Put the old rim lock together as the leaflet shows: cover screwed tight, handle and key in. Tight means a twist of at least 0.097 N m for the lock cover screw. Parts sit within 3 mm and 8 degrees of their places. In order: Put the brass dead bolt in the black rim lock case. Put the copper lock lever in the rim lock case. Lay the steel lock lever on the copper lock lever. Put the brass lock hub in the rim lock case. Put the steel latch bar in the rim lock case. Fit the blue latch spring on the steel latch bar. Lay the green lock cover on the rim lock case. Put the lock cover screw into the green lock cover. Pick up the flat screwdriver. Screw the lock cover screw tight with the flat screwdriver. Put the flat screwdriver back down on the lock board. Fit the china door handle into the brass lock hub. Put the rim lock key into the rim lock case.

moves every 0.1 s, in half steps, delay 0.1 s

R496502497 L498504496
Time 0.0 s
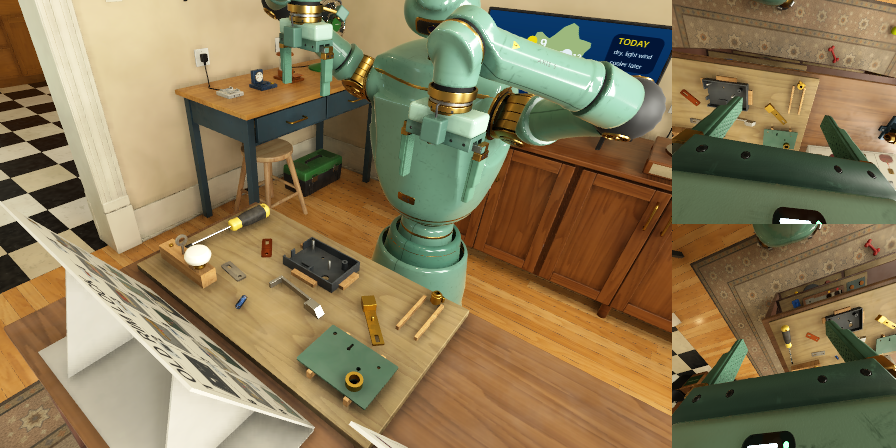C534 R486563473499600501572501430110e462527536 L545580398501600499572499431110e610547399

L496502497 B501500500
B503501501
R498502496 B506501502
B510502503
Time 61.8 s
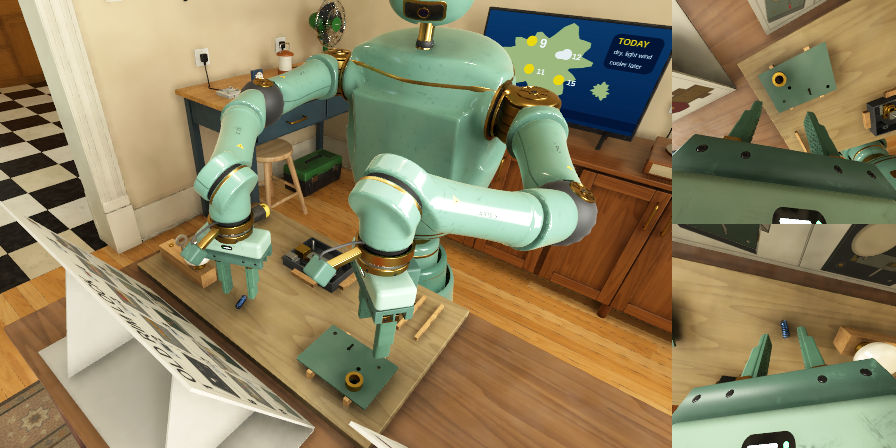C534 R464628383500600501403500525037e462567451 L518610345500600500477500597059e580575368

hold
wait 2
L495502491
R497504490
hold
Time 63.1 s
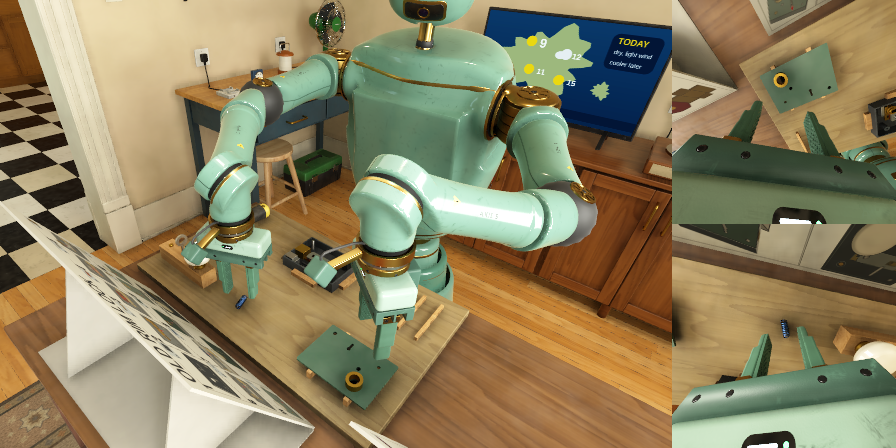C534 R464628383500600501403500525037e462567451 L518610344500600499477501597059e580576368

R493532488501514502500
R493534488502510499500
R493528488
R496518488
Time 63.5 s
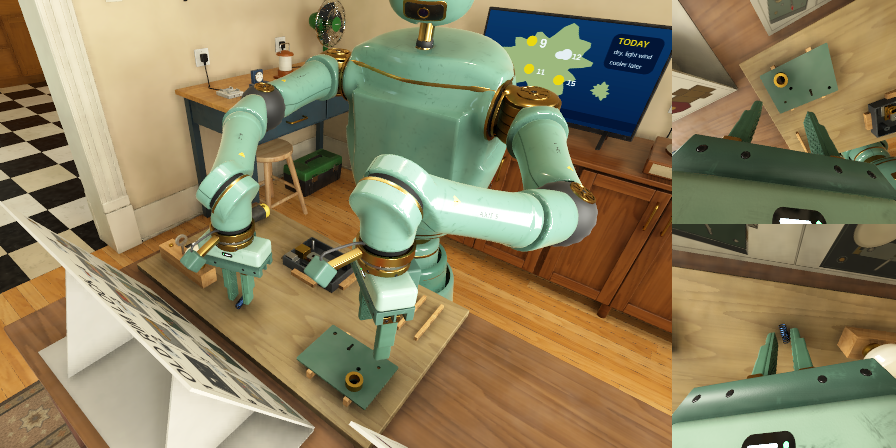C534 R463634383500600501405500531019e464571450 L518610344500600499477501597059e580576368

hold
hold
R495504487500500500481
hold
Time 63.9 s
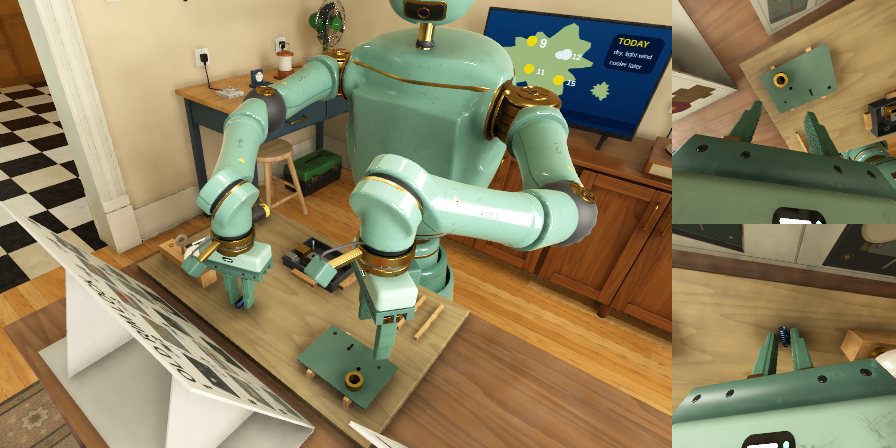C534 R463635383500600501405500531019e464571450 L518610344500600499477501597059e580576368

hold
hold
hold
hold
R496494488
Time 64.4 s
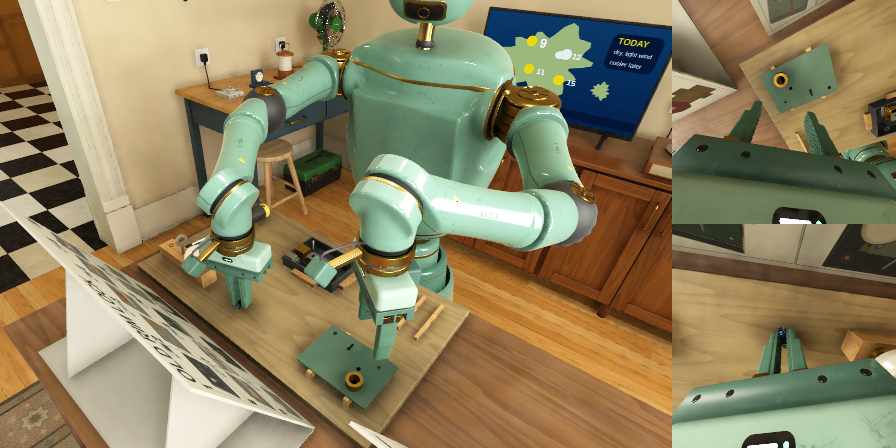C534 R463634383500600501405500531010e464571450 L518610344500600499477501597059e580576368

R496482488
R498464492500498500500
R504452500502490499500
R524460519502464499500
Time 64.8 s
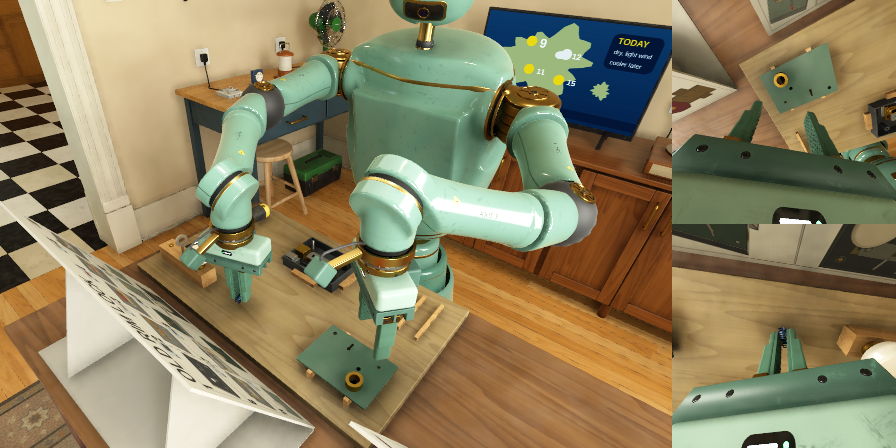C534 R464628383500600501405499530010e461566452 L518610344500600499477501597059e580576368

R545480542502440499500e429462549
R553494553502428499500
R554500555501424497500
R556504554501424497500
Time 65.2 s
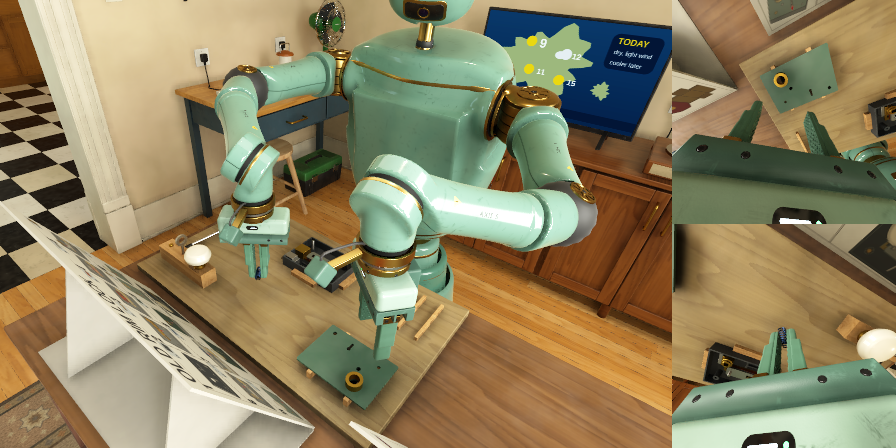C534 R472623392499600500400499492010e453562457 L518610344500600499477501597059e580576368

R555504552501426497500
R552504550502430499500
R546506543502438499500
R536516533502452499500
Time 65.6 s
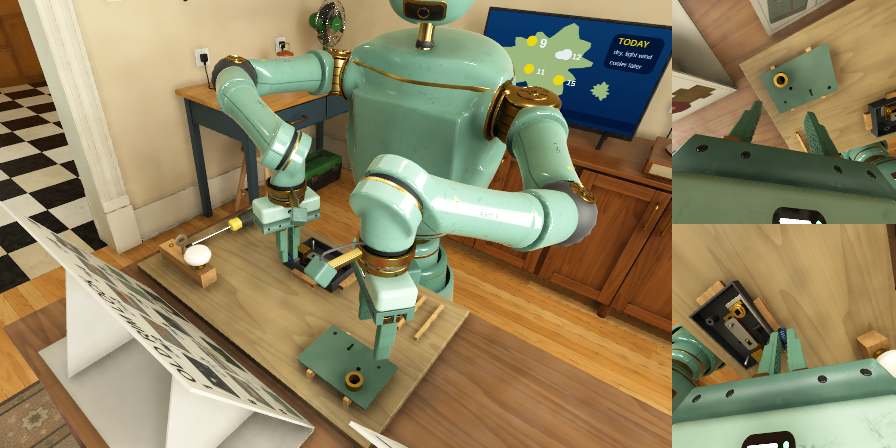C534 R484623404500600500419500442010e447559463 L518610344500600499477501597059e580576368

R525524521502466499500
R512526509502482499500
R504522500
R500516496
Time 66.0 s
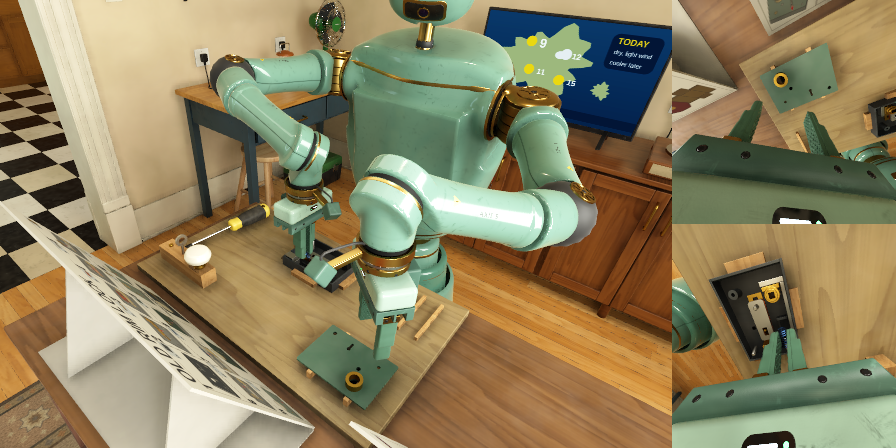C534 R490627410500600501438500422010e446560463 L518610344500600499477501597059e580576368

hold
hold
R498504496
hold
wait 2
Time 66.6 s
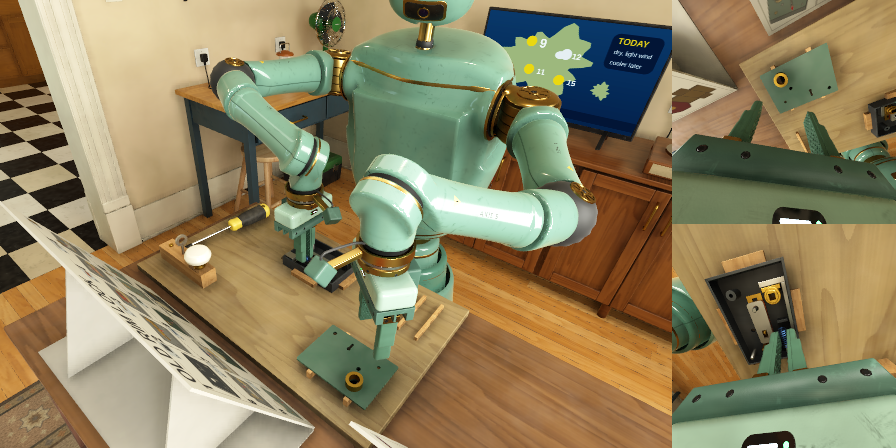C534 R490628410500600501437500422010e446561463 L518610344500600499477501597059e580576368

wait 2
R500508496
R502514495
R500516496
R498514496
hold
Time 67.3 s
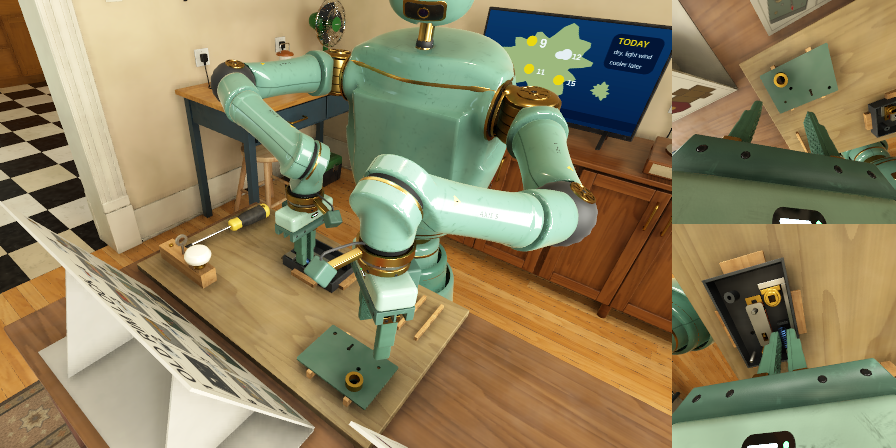C534 R490631409500600501437501422010e446562463 L518610344500600499477501597059e580576368

hold
R500504496
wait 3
R498502496500498500510
R498502496500498500503
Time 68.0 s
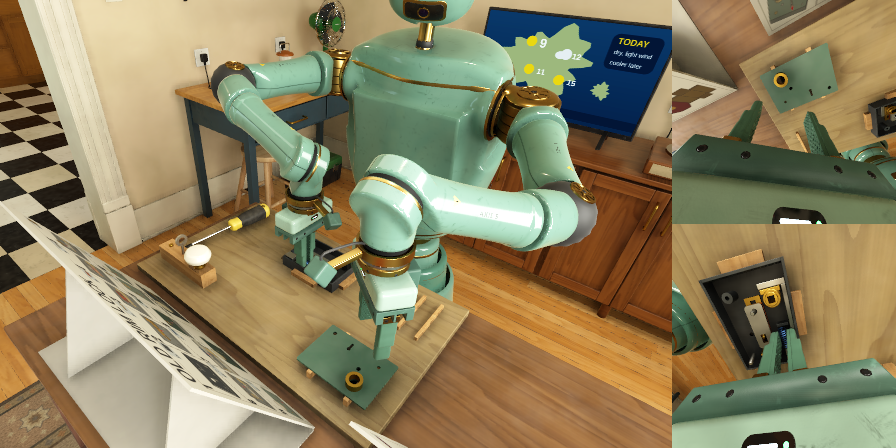C534 R490631410500600501438501422018e446562463 L518610344500600499477501597059e580576368

R497502495500500500500
hold
hold
hold
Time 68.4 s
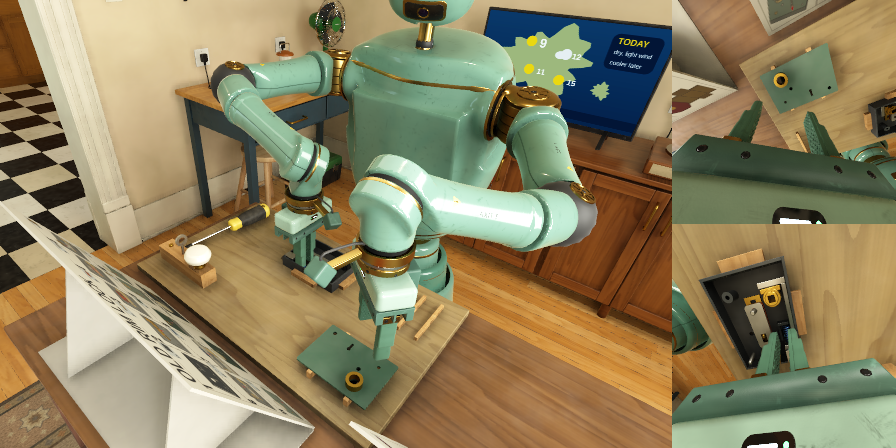C534 R490631409500600501438501422013e446562463 L518610344500600499477501597059e580576368

hold
hold
hold
hold
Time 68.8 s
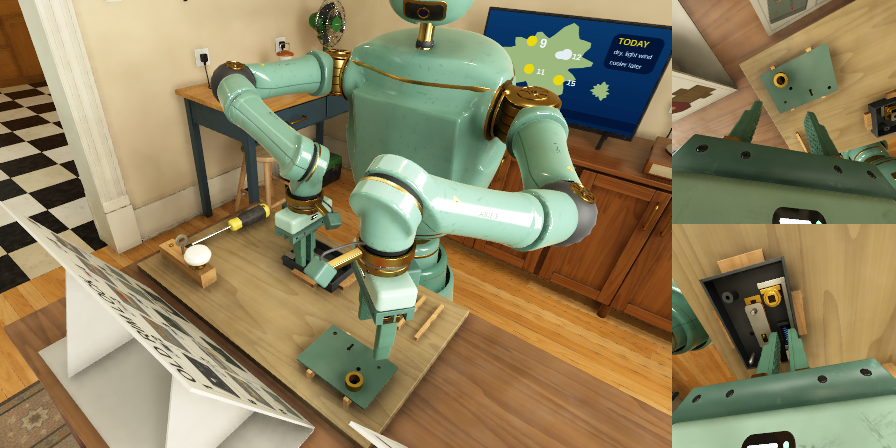C534 R490631409500600501438501422013e446562463 L518610344500600499477501597059e580576368

hold
R500492496 L491510491500500500497
R500478496 L485522485500500500490
R499458498 L476544477
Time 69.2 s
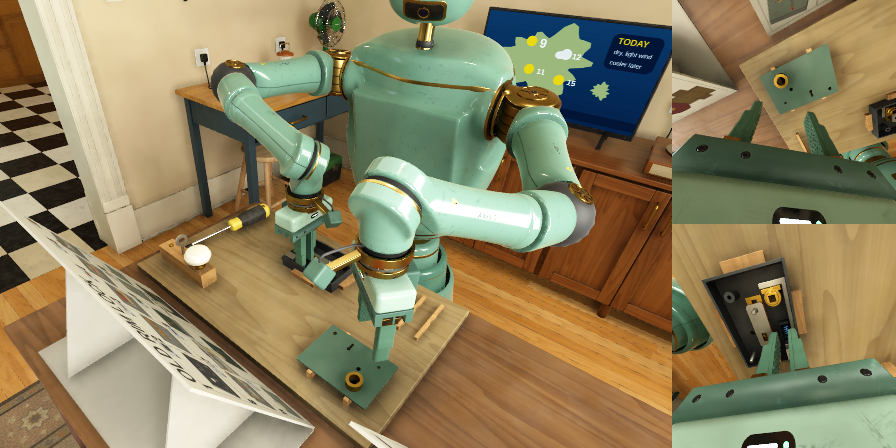C534 R490628409500600500438500422013e446561463 L517612344501600500477501597049e578577368

R493442499500504500506 L468558470500500500497
R470436500500520500500 L470554473
R441444504502540499508 L478540480
R413464508502560499500 L485528485
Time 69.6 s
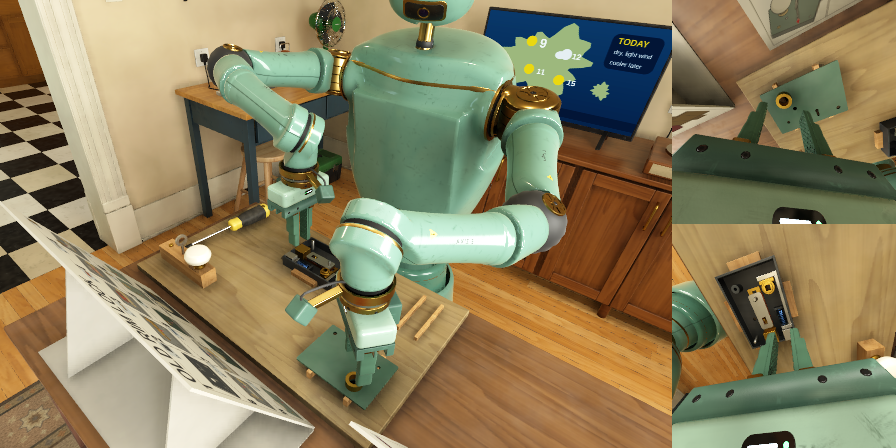C534 R486617410500600500430500429027e445555466 L513621340501600500477500597046e572581371

R395484511500574500510 L492520489
R387496513500580500500 L493514490
R384496512502580499509 L493508490
R384496512502580499500
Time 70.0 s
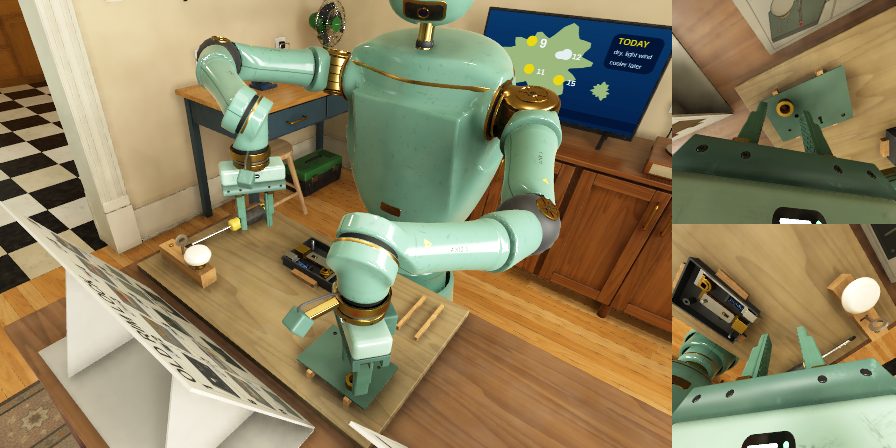C534 R463613414500600500403501477046e437553476 L513625340501600500477501597046e571583371

R389496512501578502507 L494504492
R395496511501574502500
R406496507501566502504
R421498506501554502500
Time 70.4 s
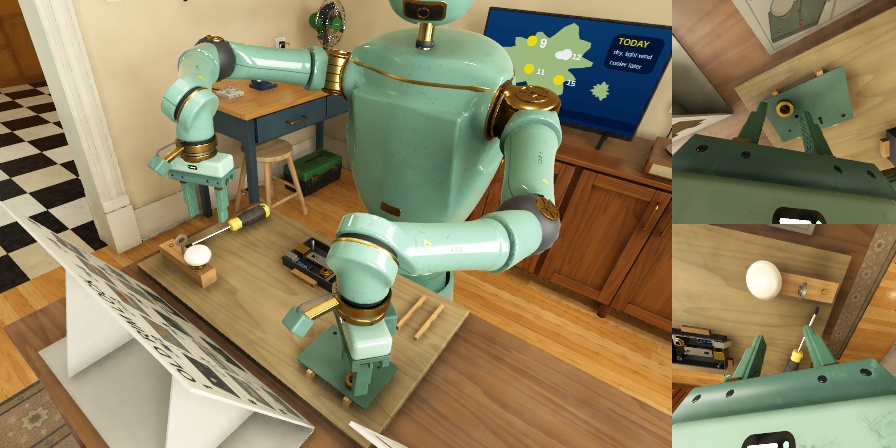C534 R438611418500600501408500539057e431554486 L513625340501600499477501597046e571583371

R436500503501542502500
R453502500500530500500
R468502499500520500500
R480500497500512500500
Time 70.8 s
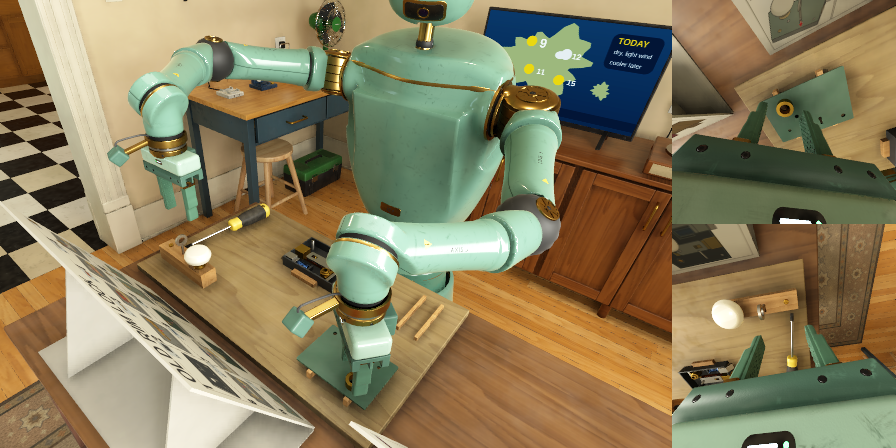C534 R428611419500600501420500560057e430555487 L513625340501600499477501597046e571583371

R488500495501506502503
R493502495
hold
hold
hold
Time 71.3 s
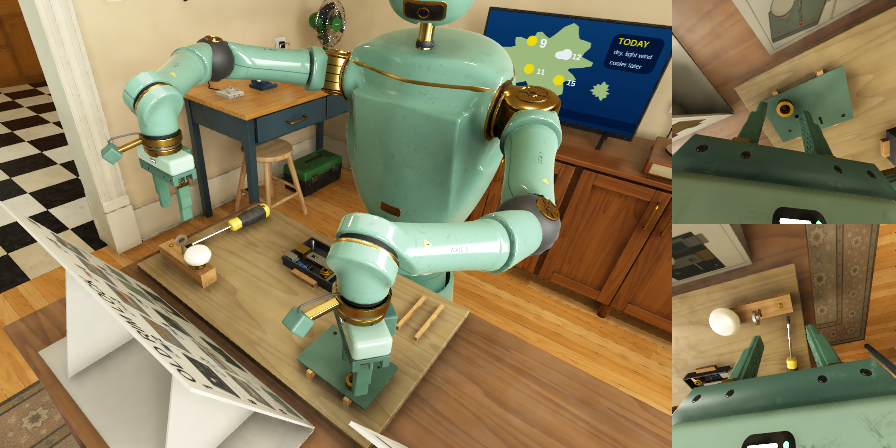C534 R427610419499600501422499563060e430555487 L513625340501600500477501597046e571583371

hold
hold
hold
L494504494
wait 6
L496514493501498502492
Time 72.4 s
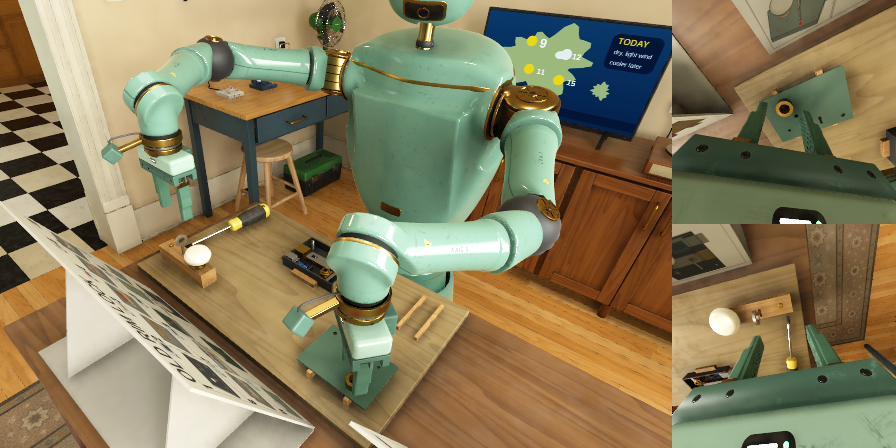C534 R427610419499600501422499562060e430555487 L513625340501600500477501597046e572583371

L496524493499498503490
L496526493
L494524494
L494522492
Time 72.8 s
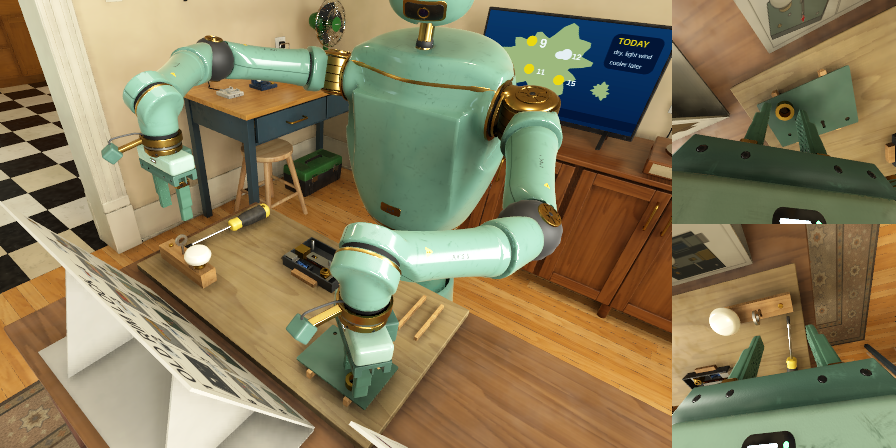C534 R427610419499600501422499562060e430555487 L513629340500600499476501597036e573586372

L494520492
L494514492
hold
hold
L494506492500500500464
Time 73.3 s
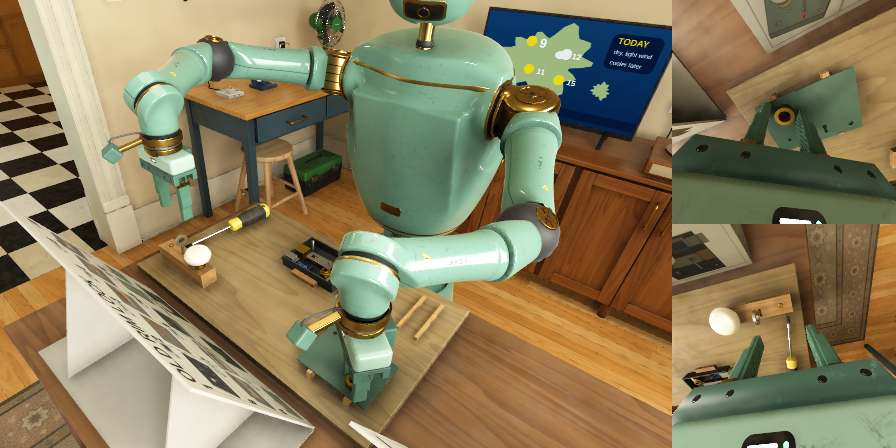C534 R427610419499600501422499562060e430555487 L513631340500600499476501597036e573587372

R496502493
hold
hold
hold
